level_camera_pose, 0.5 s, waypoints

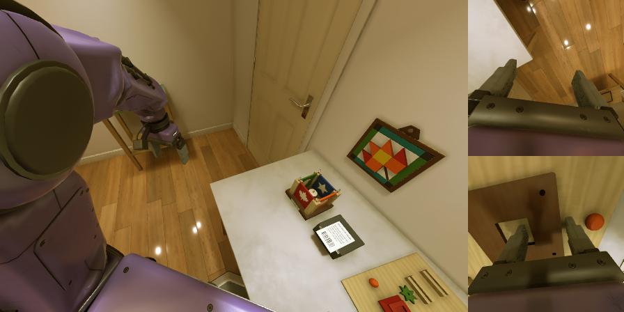R 546 692 -182, 0 100 0, -90 0 -44, 64. L -210 385 354, 0 100 0, -95 0 30, 94. Base. Camera 714, 0 74 68, 100 0 0
R636673204500600500410500456064 L447596338500600500405500530094 B500500500

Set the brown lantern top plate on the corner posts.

R636673204500600500410500456024
